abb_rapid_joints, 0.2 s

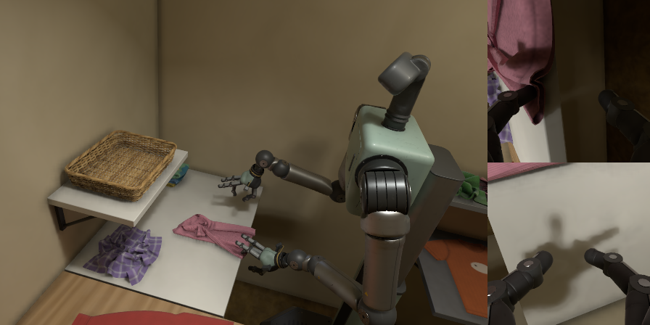R joints -3 4 -9 115 6 -92 3, 501 -201 913, 33 0 -94, 94 2 33, 31, tips 0 -25 145, 23 102 129, 0 23 147, -23 102 129. L joints -18 17 -52 97 35 -18 8, 388 31 782, 79 -21 -57, -55 15 -82, 61, tips 0 39 145, 23 -103 129, 0 -39 146, -23 -102 129. Torso joints 865. Base. Camera 309 959 1833, 14 -83 -53, -96 -25 13
T_ROB_R: MoveAbsJ [-3.2,4.4,-9.5,115.2,5.7,-92.2,3.3], vmax, fine, tool0;
T_ROB_R: g_MoveTo 30.9;
T_ROB_R: Set_thumb [0.0,-25.2,145.2];
T_ROB_R: Set_index [23.0,102.5,129.3];
T_ROB_R: Set_middle [0.0,23.4,146.6];
T_ROB_R: Set_ring [-23.0,102.3,129.1];
T_ROB_L: MoveAbsJ [-18.0,17.4,-51.6,96.9,35.3,-18.4,8.3], vmax, fine, tool0;
T_ROB_L: g_MoveTo 60.7;
T_ROB_L: Set_thumb [0.0,39.3,145.0];
T_ROB_L: Set_index [23.0,-102.6,129.0];
T_ROB_L: Set_middle [0.0,-39.1,146.3];
T_ROB_L: Set_ring [-23.0,-102.3,129.1];
Set_torso [864.8];
Set_base [0.0,0.0,0.0];

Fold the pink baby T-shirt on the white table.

T_ROB_R: g_MoveTo 31.2;
T_ROB_R: Set_thumb [0.0,-25.1,145.3];
T_ROB_R: Set_index [23.0,101.9,129.6];
T_ROB_R: Set_middle [0.0,23.3,146.7];
T_ROB_R: Set_ring [-23.0,102.4,129.0];
T_ROB_L: MoveAbsJ [-18.0,17.4,-51.6,96.9,35.3,-18.5,8.3], vmax, fine, tool0;
T_ROB_L: g_MoveTo 56.4;
T_ROB_L: Set_thumb [0.0,38.0,145.0];
T_ROB_L: Set_index [23.0,-102.9,128.7];
T_ROB_L: Set_middle [0.0,-35.2,146.1];
T_ROB_L: Set_ring [-23.0,-102.5,128.9];
Set_base [-0.2,0.0,0.0];
